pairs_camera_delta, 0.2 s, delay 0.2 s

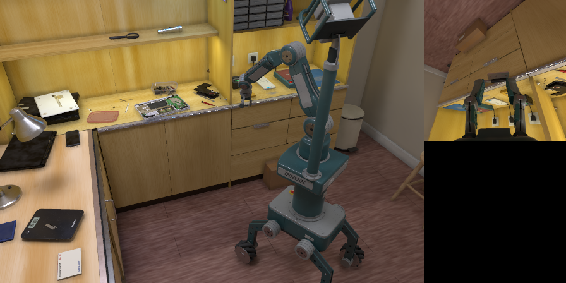R 207 -224 2099, 13 52 84, -96 -14 24, 31. Base. Camera 1141, -2 -83 -56

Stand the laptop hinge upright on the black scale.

position x=+1 y=-1 z=+1 rotation rx=-0.1 ry=+0.0 rz=+0.1 grip=-6 | base forward=+4 left=+9 turn_left=+0.8
